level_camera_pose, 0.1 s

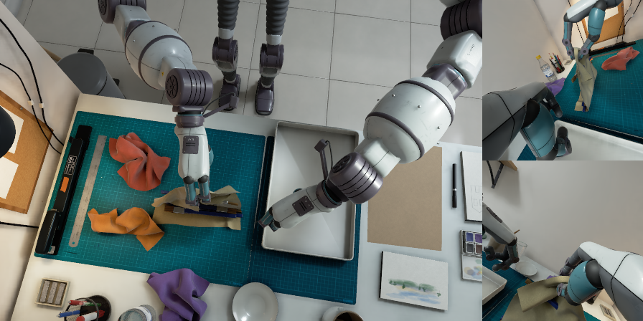R -83 844 174, 6 88 -48, -8 -47 -88, 0, tips 22 50 151, 30 69 153, 6 70 153. L 109 923 138, -12 99 2, 83 9 55, 13, tips 24 -35 133, 26 -81 135, 9 -54 93. Base. Camera 1038, 1 96 29, 100 -1 0
R479711293506588452492453412000t500500500i500500500m500500500 L527731284488599502583509555013t500500500i500500500m500500500 B500500500

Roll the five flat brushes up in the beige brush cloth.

Rt501506498i500495498m500499500 L527731284488599502583509555012i500501500
